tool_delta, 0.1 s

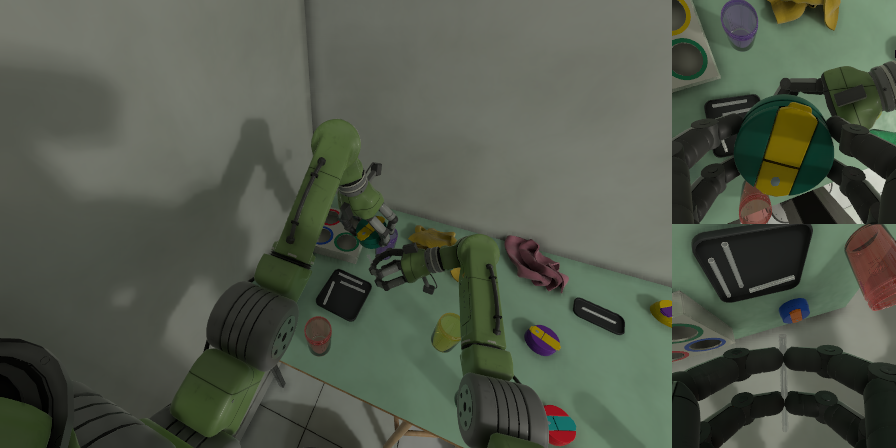R 99 641 432, -81 55 19, -39 -27 -88, 0, tips 18 -8 130, 18 8 130, -18 8 130, -18 -8 130. L 82 499 447, 32 94 7, 76 -22 -61, 62, tips 18 39 146, 18 -39 146, -18 -38 146, -18 38 147. Base. Camera 809, 0 73 68, 100 0 0

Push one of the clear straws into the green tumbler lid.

R483497467494470468500t500506497i500490494m500489493r500512492 L510524497495502498485t499487498i505520496m505518497r505482497 B500500500
